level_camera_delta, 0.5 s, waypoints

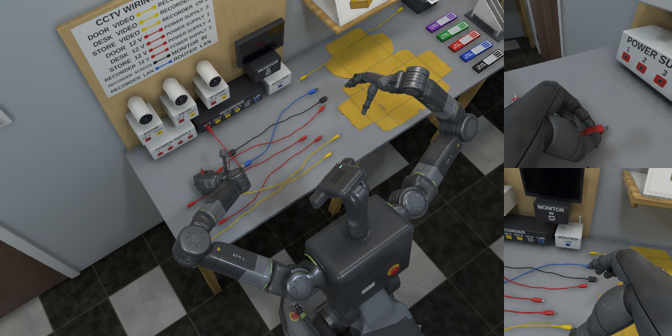R 316 1188 861, -45 88 -16, -34 0 94, 96, tips 15 -12 123, 21 106 124, 4 106 125, -13 107 122, -28 104 102. L -227 1433 701, -21 76 61, 95 0 32, 0, tips 17 -35 124, 16 -56 125, 7 -44 67, -10 -40 59, -21 -40 53. Base. Camera 2246, -3 89 45, 100 3 0

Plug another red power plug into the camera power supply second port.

R500500500 L467464503503486502499t499493498i501507498m500499495r500499498l500499498 B500500500
